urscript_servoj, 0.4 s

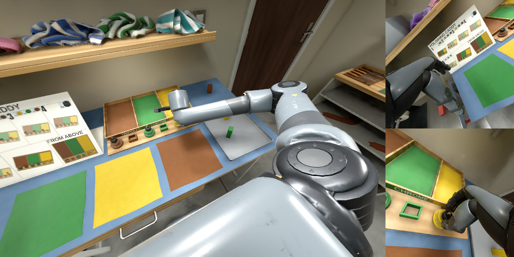R joints 56 63 -75 117 33 -76 96, 584 -167 889, 0 0 -100, 95 -32 0, 33, tips 17 20 124, 26 69 125, 6 70 125, -13 42 58. L joints -42 60 71 122 91 -86 -4, 321 566 1106, 1 0 -100, -100 1 -1, 96, tips 17 13 122, 29 -106 123, 6 -107 125, -18 -107 121. Torso joints 644. Base. Head -26 52. Camera 118 -33 1392, 56 -27 -78, -44 -90 0
servoj([0.9854, 1.0910, -1.3092, 2.0379, 0.5817, -1.3264, 1.6672]) # right
rq_move(168) # right
set_thumb([0.017, 0.020, 0.124]) # right
set_index([0.026, 0.069, 0.125]) # right
set_middle([0.006, 0.070, 0.125]) # right
set_ring([-0.013, 0.042, 0.058]) # right
servoj([-0.7370, 1.0551, 1.2379, 2.1336, 1.5922, -1.5019, -0.0630]) # left
rq_move(0) # left
set_thumb([0.017, 0.013, 0.122]) # left
set_index([0.029, -0.106, 0.123]) # left
set_middle([0.006, -0.107, 0.125]) # left
set_ring([-0.018, -0.107, 0.121]) # left
set_torso([0.644])
set_base([0.000, 0.000, 0.0000])
set_head([-0.4518, 0.9023])

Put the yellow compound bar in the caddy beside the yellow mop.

servoj([1.0005, 1.1991, -1.2357, 2.1287, 0.6689, -1.3349, 1.6008]) # right
rq_move(162) # right
set_thumb([0.017, 0.020, 0.123]) # right
set_index([0.026, 0.072, 0.125]) # right
set_middle([0.006, 0.072, 0.125]) # right
set_ring([-0.013, 0.040, 0.066]) # right
servoj([-0.7376, 1.0541, 1.2404, 2.1374, 1.5924, -1.5031, -0.0607]) # left
set_base([0.000, 0.000, -0.0002])
set_head([-0.4491, 0.9014])
